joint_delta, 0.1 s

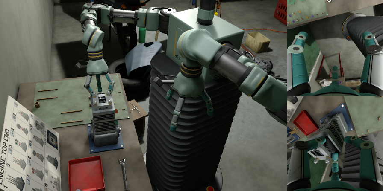R joints 91 43 -86 117 -114 90 35, 452 -114 216, 7 30 -95, -97 -19 -13, 56, tips 0 -36 146, 31 18 146, -31 18 147. L joints 125 63 -90 123 -109 135 -75, 339 302 386, 0 0 -100, 0 -100 0, 142, tips 0 82 147, 71 -41 147, -71 -41 147. Torso joints 381. Base. Camera 790 778 971, -41 -66 -63, -86 51 3

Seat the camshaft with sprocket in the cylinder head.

R509499488548435497548501t500500500i500500500m500500500 B500500500
